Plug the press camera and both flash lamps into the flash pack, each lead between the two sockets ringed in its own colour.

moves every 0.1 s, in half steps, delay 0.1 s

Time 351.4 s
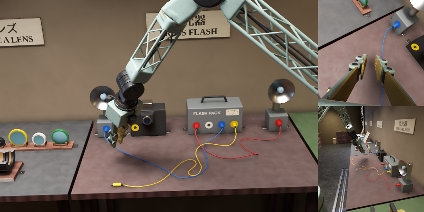C525 R448716624470589535559488580026e540548564

R537504430492462500500
R539508430492460502500
R539510428492460502500
R541516423492462502500
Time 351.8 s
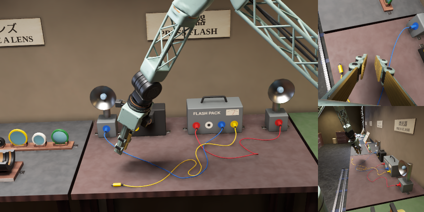C525 R454715611462589524537491592026e546541563

R544520418491462505500
R544524416489462505500
R537530422489468505500
R527532431490476501500
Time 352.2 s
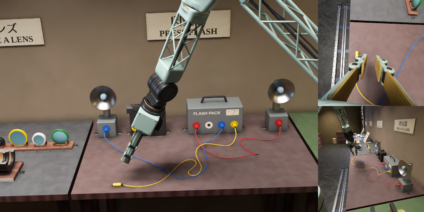C525 R461717595454589509511496599026e550538564

R512528453493486498500
R502520477
R498514494498498499500
hold
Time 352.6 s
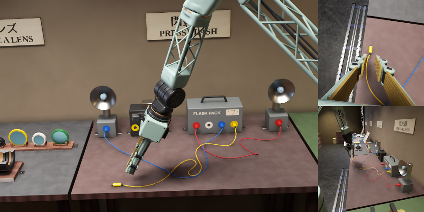C525 R464722587455589502503499600026e548540563

hold
hold
R492506500
R484514500
